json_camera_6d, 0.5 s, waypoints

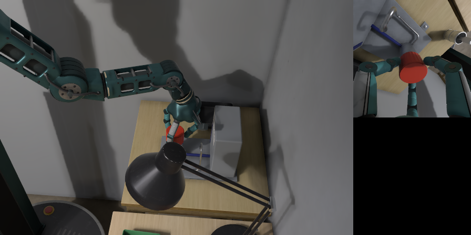R -4 50 1195, -23 69 69, -97 -8 -24, 55, tips 0 -36 152, 31 18 153, -30 17 153. Base. Camera 1804, 3 -69 -72
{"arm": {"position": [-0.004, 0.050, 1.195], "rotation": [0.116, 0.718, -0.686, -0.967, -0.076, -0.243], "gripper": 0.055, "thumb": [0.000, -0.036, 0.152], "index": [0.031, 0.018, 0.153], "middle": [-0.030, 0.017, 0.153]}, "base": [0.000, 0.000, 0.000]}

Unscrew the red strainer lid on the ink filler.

{"arm": {"position": [-0.005, 0.050, 1.195], "rotation": [-0.347, 0.670, -0.656, -0.911, -0.407, 0.067], "gripper": 0.067, "thumb": [0.000, -0.043, 0.152], "index": [0.036, 0.020, 0.152], "middle": [-0.036, 0.021, 0.152]}, "base": [0.000, 0.000, 0.000]}
